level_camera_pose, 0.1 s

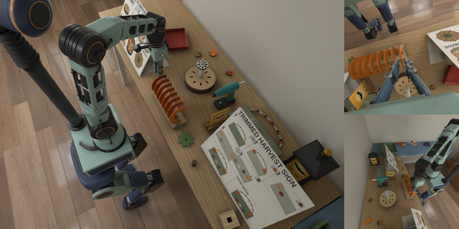R -63 873 728, 1 100 0, -45 0 90, 19. Base. Camera 1061, 0 87 49, 100 0 0
R484718432501600500455500590019 B500500500

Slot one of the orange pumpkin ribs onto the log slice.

R485723432500600500456500590019
